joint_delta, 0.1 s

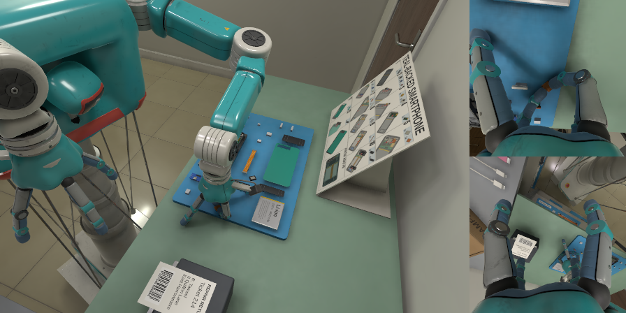R joints 88 54 -62 121 103 -97 -3, 356 -150 223, 0 0 -100, 0 100 0, 126, tips 0 -73 123, 72 0 123, 0 72 123, -72 0 123. L joints 75 33 -81 92 -102 79 50, 452 99 9, 2 3 -100, 91 -41 1, 10, tips 0 12 110, 93 0 111, 0 -11 110, -90 0 114. Torso joints 465. Camera 692 -221 592, -38 60 -70, 81 59 6

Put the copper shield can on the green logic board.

L500500500500500500500490t500497499i495500504m500503500r499500499
